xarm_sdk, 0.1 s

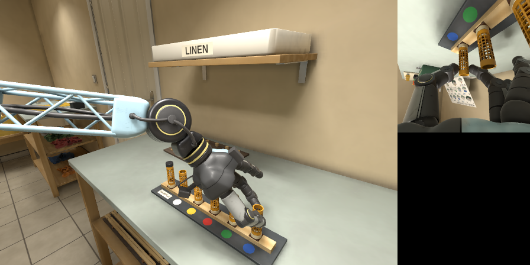R 643 -225 95, 53 -37 -76, 62 78 6, 20, tips 0 -23 176, 30 110 167, 0 20 179, -30 111 167. Camera 358 -481 416, 48 81 -33, 85 -52 -5
arm.set_servo_cartesian([643.3, -224.9, 95.1, 175.6, 40.0, 138.6])
arm.set_gripper_position(111)
arm.move_thumb(0.0, -22.8, 175.9)
arm.move_index(30.3, 110.5, 167.4)
arm.move_middle(0.0, 20.4, 178.5)
arm.move_ring(-30.3, 110.9, 167.4)

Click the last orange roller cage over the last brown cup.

arm.set_servo_cartesian([643.7, -225.8, 101.0, 175.6, 40.1, 138.6])
arm.set_gripper_position(28)
arm.move_thumb(0.0, -21.8, 175.9)
arm.move_index(30.3, 111.5, 167.4)
arm.move_middle(0.0, 18.4, 178.5)
arm.move_ring(-30.3, 111.9, 167.4)
